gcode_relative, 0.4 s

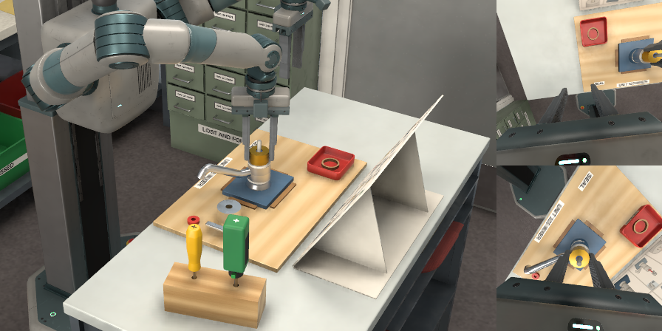R 554 -83 109, 0 0 -100, 86 50 0, 46. L 500 168 210, 0 0 -100, 1 -100 0, 58. Camera 1344 -1508 1150, -42 72 -55, 86 51 1

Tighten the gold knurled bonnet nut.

T1 G91 G1 X0.0 Y0.1 Z0.0 A0.0 B0.0 C0.0 S63.8
T2 G91 G1 X0.0 Y0.1 Z0.0
